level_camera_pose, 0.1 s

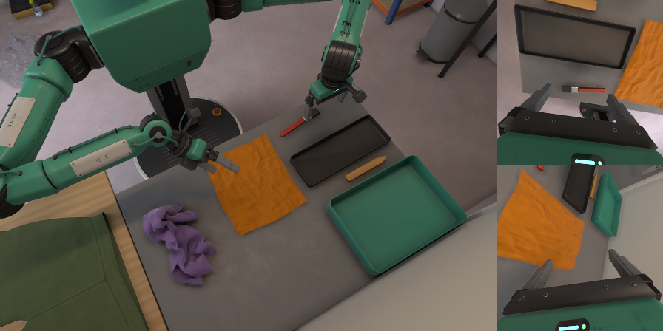R -87 829 378, 73 65 -20, 58 -75 -31, 110. L 212 842 587, 0 100 0, -87 0 -49, 110. Base. Camera 1767, -2 91 42, 100 2 0
R478707344573565480558425469110 L553710397500600500413500451110 B500500500

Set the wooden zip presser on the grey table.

R472715348555581482561445443110
